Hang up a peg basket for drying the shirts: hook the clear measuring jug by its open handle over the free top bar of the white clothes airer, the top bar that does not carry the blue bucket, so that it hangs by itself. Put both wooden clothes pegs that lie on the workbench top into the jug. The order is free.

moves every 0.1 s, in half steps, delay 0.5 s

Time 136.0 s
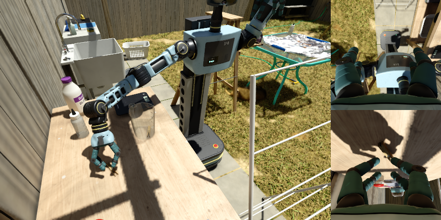C538 R439645353516583447596500529021t519480630i519517630m481518630r481482630e465602451 L614540477500600500408500462112t519566631i519434631m481434631r481566631e652523532

R503510504
R501510504
R501510504
R501510504
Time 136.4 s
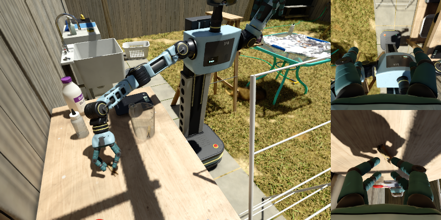C538 R440647354516583446595500530023t519480631i519519631m481519631r481481631e464603452 L614540477500600500408500462112t519566631i519434631m481434631r481566631e652523532

R503510504
R503510504
R503498504
hold
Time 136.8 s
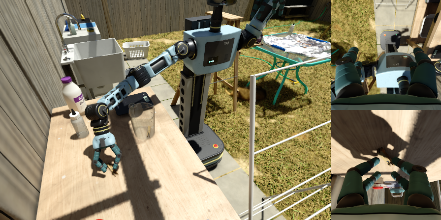C538 R440649354517583446595500530024t519480631i519520631m481520631r481480631e464604452 L614540477500600500408500462112t519566631i519434631m481434631r481566631e652523532

Ri500501501
Rt500501500
Ri500501501
hold
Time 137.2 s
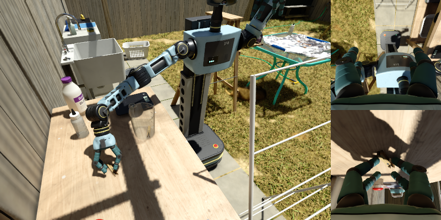C538 R440650354517583446595500530024t518479631i519520631m481520631r481480631e464604452 L614540477500600500408500462112t519566631i519434631m481434631r481566631e652523532

Rt500505500i500495500m500496500r500505500
hold
R500500502t500505500i500495500m500496500
Rt500505500i500495500m500496500r500505500
